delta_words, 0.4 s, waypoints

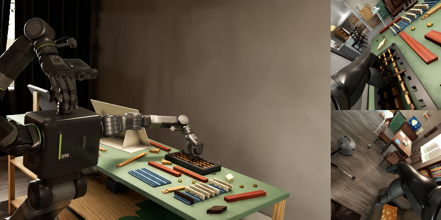R -288 209 1089, 0 100 0, 73 0 -68, 96, tips 15 -12 123, 21 106 124, 4 106 125, -13 107 122, -28 104 102. L 215 663 2051, 10 99 -11, -69 15 71, 8, tips 15 -30 124, 15 -63 126, 6 -44 74, -9 -40 66, -22 -39 59. Base. Camera 1572, 1 19 98, 100 -7 0

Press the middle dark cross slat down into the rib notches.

R right 1 tipaway 0t500500500 L right 1 up 7 tipaway 1 tipleft 1 close 1t500500500i500500500m500500500r500500499l500500500 B500500499
